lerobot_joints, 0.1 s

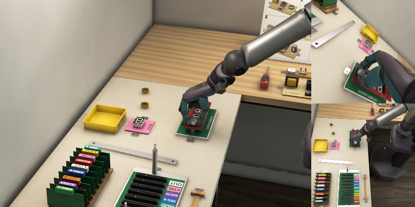R joints -59 16 -33 114 -12 18 31, 479 219 57, 0 0 -100, 99 17 0, 15, tips 15 31 124, 24 61 126, 6 62 125, -10 41 57, -22 41 51. Torso joints 545. Base. Camera 1 1535 898, 37 -79 -49, -90 -43 2
{"j1.pos": -59.4, "j2.pos": 16.0, "j3.pos": -32.6, "j4.pos": 114.1, "j5.pos": -12.3, "j6.pos": 17.9, "j7.pos": 31.1, "grip.pos": 16, "thumb_x.pos": 14.6, "thumb_y.pos": 30.9, "thumb_z.pos": 124.2, "index_x.pos": 24.3, "index_y.pos": 60.9, "index_z.pos": 125.9, "middle_x.pos": 6.0, "middle_y.pos": 61.8, "middle_z.pos": 124.9, "ring_x.pos": -9.9, "ring_y.pos": 41.0, "ring_z.pos": 56.5, "little_x.pos": -21.6, "little_y.pos": 41.1, "little_z.pos": 51.1, "t1.pos": 545.2, "forward.pos": 0.0, "left.pos": 0.0, "turn_left.pos": 0.0}

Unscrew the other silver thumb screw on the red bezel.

{"j1.pos": -36.5, "j2.pos": 13.7, "j3.pos": -11.3, "j4.pos": 114.4, "j5.pos": 2.0, "j6.pos": 15.4, "j7.pos": 1.5, "grip.pos": 1, "thumb_x.pos": 16.0, "thumb_y.pos": 47.7, "thumb_z.pos": 119.3, "index_x.pos": 22.6, "index_y.pos": 51.0, "index_z.pos": 122.9, "middle_x.pos": 5.8, "middle_y.pos": 54.5, "middle_z.pos": 122.0, "ring_x.pos": -10.3, "ring_y.pos": 42.3, "ring_z.pos": 55.8, "little_x.pos": -21.3, "little_y.pos": 41.1, "little_z.pos": 51.0, "t1.pos": 545.2, "forward.pos": -0.1, "left.pos": 0.0, "turn_left.pos": 0.0}
